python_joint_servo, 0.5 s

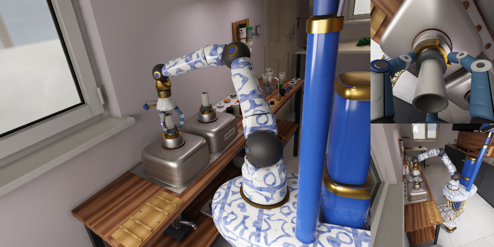R joints -110 -40 -114 89 -36 75 91, 491 -219 210, 1 1 -100, -1 -100 -1, 62, tips 0 -39 147, 34 19 147, -34 20 146. Torso joints 468. Base. Camera -7 677 688, 39 -82 -42, -92 -36 -14
arm.servo_j([-1.924, -0.693, -1.998, 1.553, -0.636, 1.312, 1.582])
arm.gripper.move(0.062)
arm.move_thumb(0.000, -0.039, 0.147)
arm.move_index(0.034, 0.019, 0.147)
arm.move_middle(-0.034, 0.020, 0.146)
torso.move(0.468)
base.move(0.000, 0.000, 0.000)

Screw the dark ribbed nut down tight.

arm.servo_j([-1.860, -0.839, -1.791, 1.546, -0.815, 1.423, 0.661])
arm.gripper.move(0.063)
arm.move_index(0.033, 0.020, 0.147)
